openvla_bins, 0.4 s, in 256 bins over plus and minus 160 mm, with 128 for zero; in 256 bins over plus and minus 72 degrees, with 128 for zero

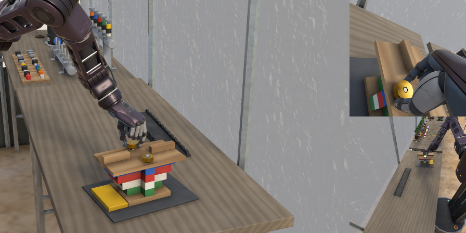R -108 68 1371, -2 93 35, 96 11 -24, 14, tips 10 21 104, 13 57 105, 5 38 53, -9 36 47, -18 35 43. Base. Camera 676, 2 -94 -35

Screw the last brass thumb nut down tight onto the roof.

127 128 128 128 146 135 60 127 122 129 127 134 129 128 128 128 129 128 128 128 128 128 128 128 128
